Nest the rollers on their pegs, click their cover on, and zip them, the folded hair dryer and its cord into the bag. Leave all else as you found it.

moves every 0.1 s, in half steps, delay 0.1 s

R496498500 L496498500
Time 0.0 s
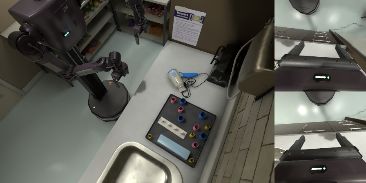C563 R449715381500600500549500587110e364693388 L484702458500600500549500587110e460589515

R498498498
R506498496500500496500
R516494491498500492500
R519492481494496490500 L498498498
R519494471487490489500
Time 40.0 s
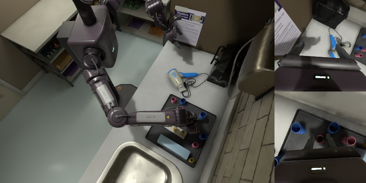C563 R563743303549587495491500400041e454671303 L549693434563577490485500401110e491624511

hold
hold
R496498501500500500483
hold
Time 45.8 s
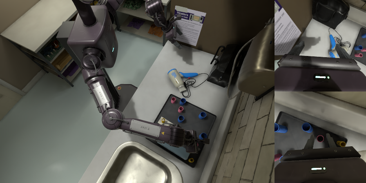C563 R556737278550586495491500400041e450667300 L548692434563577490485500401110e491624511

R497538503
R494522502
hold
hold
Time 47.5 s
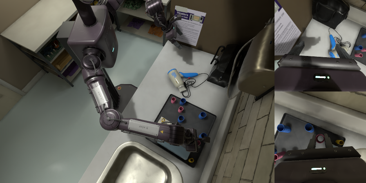C563 R555728279550586495491500400027e448664299 L549693434563577490485500401110e491624511

R434490563
R431498568
R432502570
R435504566
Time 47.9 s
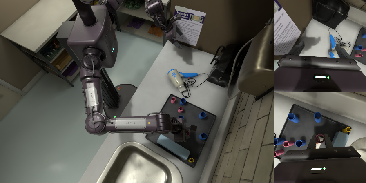C563 R541727293550586495490500400027e433661294 L548692433563577490485500401110e491624511

R449506552
R465508534
R481514519
R490518509
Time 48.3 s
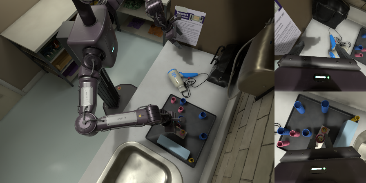C563 R531728302550586495491500400027e424657292 L549693434563577490485500401110e491624511

R495512506
hold
hold
R497500503
R497504503
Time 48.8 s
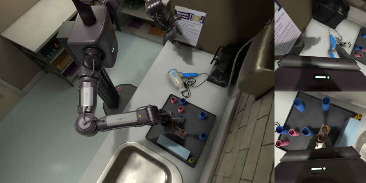C563 R531731303550587496491500400027e423657292 L549693434563577490485500401110e491624511

R498520501
R498534501
R499542503
R499542503
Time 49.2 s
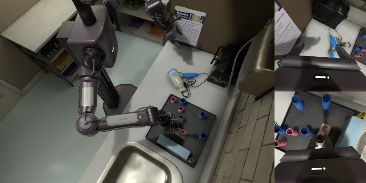C563 R531735303550587496491500400027e424658292 L549693434563577490485500401110e491624511

R497536503
R497528503500502500510
R496514501
R499502503
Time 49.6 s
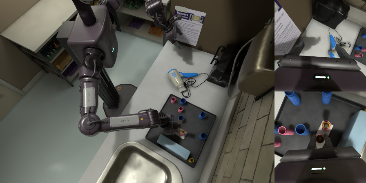C563 R531744303550587495490500400027e425660293 L549693434563577490485500401110e491624511

hold
R499494503
R498476501
R499456503
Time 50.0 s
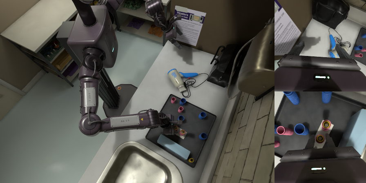C563 R531744303550587495490500401037e425661293 L549693434563577490485500401110e491624511

R497452503
R496458508498500501504
R501466537
R502476568
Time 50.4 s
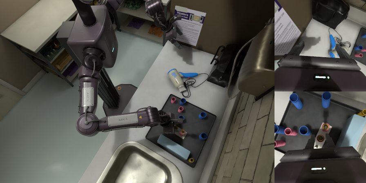C563 R530735303550587495490500401037e424658292 L549693434563577490485500401110e491624511

R505484589
R504488595
R503494596e547518508
R502500594
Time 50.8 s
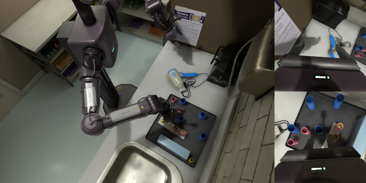C563 R532732320550587495490500401041e430661293 L549693434563577490485500401110e491624511

R504506593
R502512594
R502516587
R501516577
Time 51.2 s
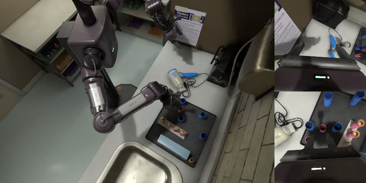C563 R533733341550587495490500401041e441667297 L549693434563577490485500401110e491624511

R498510547
R498502515
hold
hold
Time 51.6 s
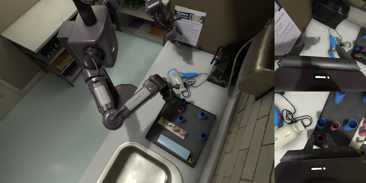C563 R533736351550587494490500401041e448670300 L549693434563577490485500401110e491624511

hold
hold
hold
R498500501
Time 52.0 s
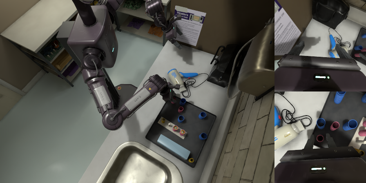C563 R533736351550587495490500401041e448670300 L549692434563577490485500401110e491624511

hold
hold
hold
R497520503
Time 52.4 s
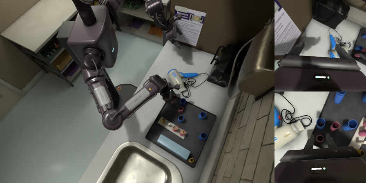C563 R533736351549587495490500401041e448670300 L549693434563577490485500401110e491624511

R497542503
R497548503
R498540501
R498524501
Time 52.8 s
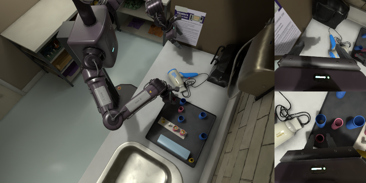C563 R533744351549587495490500401041e447673300 L549693434563577490485500401110e491624511

hold
hold
R499496503500500500483
hold
hold
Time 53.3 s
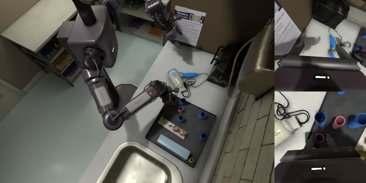C563 R533747351549587495490500401041e446674300 L549693434563577490485500401110e491624511

hold
hold
hold
R496494501500500500496
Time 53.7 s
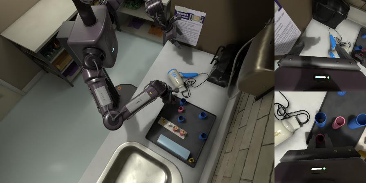C563 R533746351549587495490500401028e447674300 L549693434563577490485500401110e491624511

R496466501
R498432501
R495416497
R490416487
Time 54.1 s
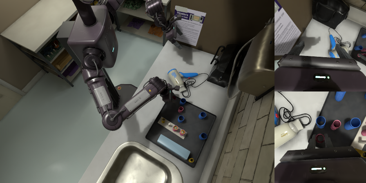C563 R533735350550587495490500401028e447670300 L549693434563577490485500401110e491624511

R472444458500500500500
R458474431
R449494417
R448500414
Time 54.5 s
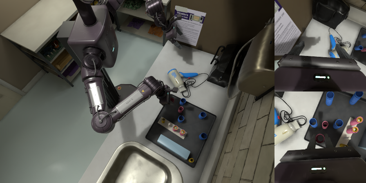C563 R526727340550587495490500401028e438665295 L549693434563577490485500401110e491624511

R449502416
R450502421
R459504437
R472506456
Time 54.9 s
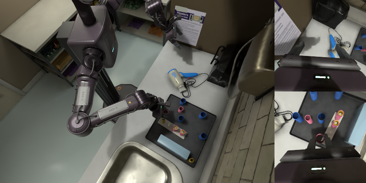C563 R516728321549587495490500401028e417654292 L548692433563577490485500401110e491624511

R483512474
R492516488
R495512497
hold
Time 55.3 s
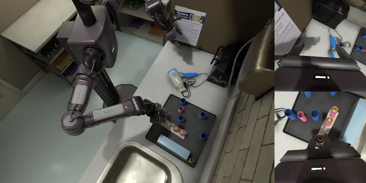C563 R513731316549587495490500400028e411649292 L549693434563577490485500401110e491624511

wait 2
R499498503
hold
R499498504
hold
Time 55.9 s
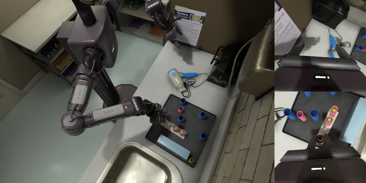C563 R513731316549587495490500401028e411649292 L549693434563577490485500401110e491624511

hold
hold
R499500504
R501506504
R499520503
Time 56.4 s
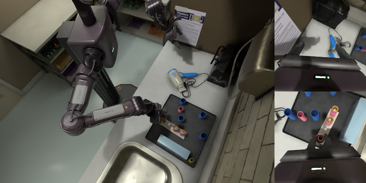C563 R513732317550587495490500400028e412650292 L549693434563577490485500401110e491624511

R499534503
R497544503
R498544501
R496536501
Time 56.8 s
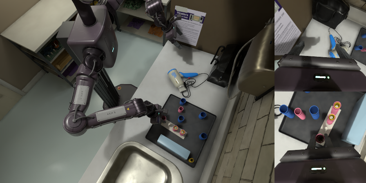C563 R513738317549587495490500401028e414652292 L549693434563577490485500401110e491624511

R497528503499500498510
R497514503
hold
hold
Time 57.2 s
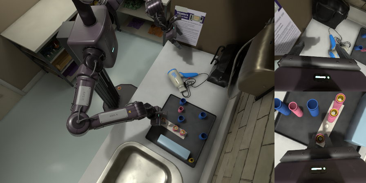C563 R513745317550586495490500401033e415653292 L549693434563577490485500401110e491624511

R499494503
R501476502
R499458503
R496452501
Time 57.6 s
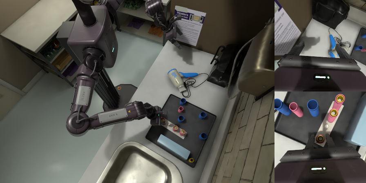C563 R513743317550586495490500400038e414652292 L549693433563577490485500401110e491624511

R503456501500500500511
R533464504
R566472504
R590486506
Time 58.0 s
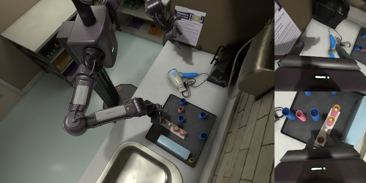C563 R516734317550586495490500400038e415652292 L548692434563577490485500401110e491624511

R594500506e592552511
R586512507498500501500e586540515
R569518508
R537514505
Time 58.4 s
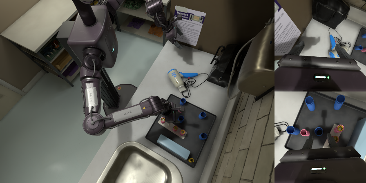C563 R536734317550587495490500400049e432662294 L549693433563577491485500401110e491624511

hold
hold
hold
hold
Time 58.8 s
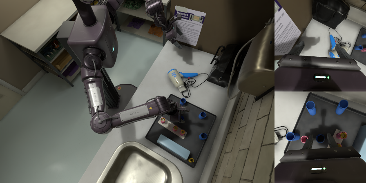C563 R541736318550587495490500400049e437665295 L548692434563577490485500401110e491624511

hold
R497520503
R494540502
R494546502
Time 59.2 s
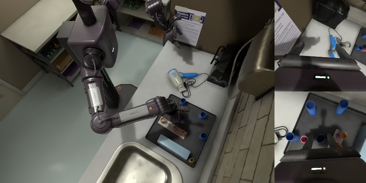C563 R541738318550587495490500400049e437665295 L549693434563577490485500401110e491624511

R496538501
R497522503
R497506503
hold
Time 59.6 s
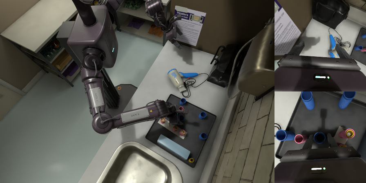C563 R540746318550587495490500400049e437667296 L549693433563577490485500401110e491624511

R498496501500500500482
hold
hold
R499498503
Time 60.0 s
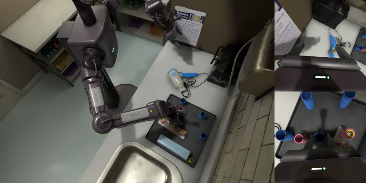C563 R540746318550587495490500400036e437667296 L549693434563577490485500401110e491624511

R499492503
R499464503
R496434501
R493416498
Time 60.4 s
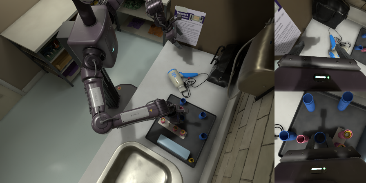C563 R541741318550587495490500400035e437667295 L549693433563577490485500401110e491624511

R488416489
R471444461
R456478438
R458498440
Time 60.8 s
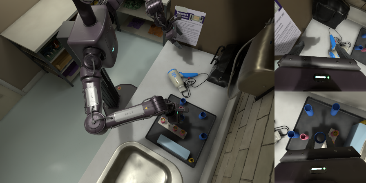C563 R535727310550587495490500400035e429660293 L549693434563577490485500401110e491624511

R467508456
R480516477
R491518492
hold
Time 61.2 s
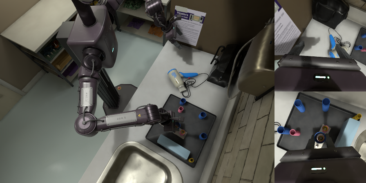C563 R530730303550587495490500400035e424657292 L548692433563577490485500401110e491624511

R498502501
hold
hold
hold
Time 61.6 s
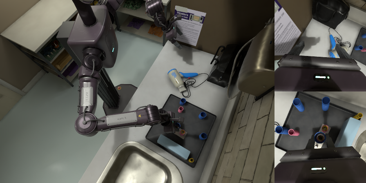C563 R530731303550587495490500400035e423657292 L549693434563577490485500401110e491624511

hold
R495500506
R494504506
R493520504
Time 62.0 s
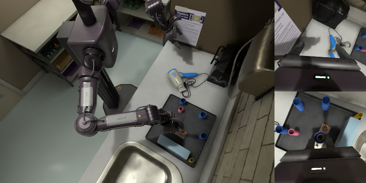C563 R530732303550587495490500400035e423657292 L549693434563577490485500401110e491624511

R494534502
R497542503
R499542503
R498538501
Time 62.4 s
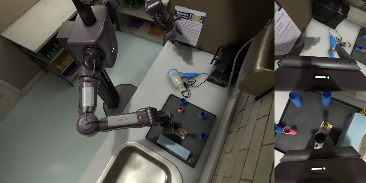C563 R530739303549587495490500400035e424659292 L549693434563577490485500401110e491624511

R499528503500500500510
R497514503
hold
hold
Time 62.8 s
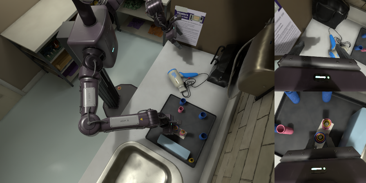C563 R530745303549587495490500400040e425660293 L549693434563577490485500401110e491624511

hold
hold
R499494503
R499476503
R498456501
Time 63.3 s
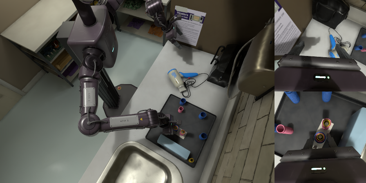C563 R529744303549587495490500400045e424660292 L549693434563577490485500401110e491624511

R498450501
R504456501500500500504
R537466491
R571476478
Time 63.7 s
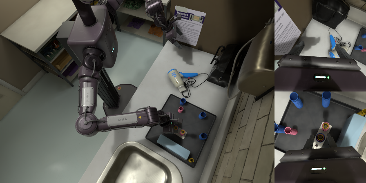C563 R531734302550587495490500401045e426659293 L548692434563577490485500401110e491624511

R592484473e585530517
R598492472
R597498470
R594506471
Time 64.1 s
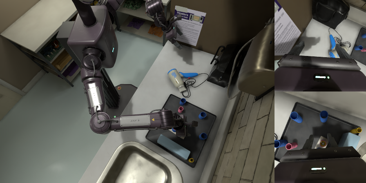C563 R549732297549587496490501400049e440664296 L549693433563577491485500401110e491624511

R588514473
R576518476
R544512486497500499500
hold
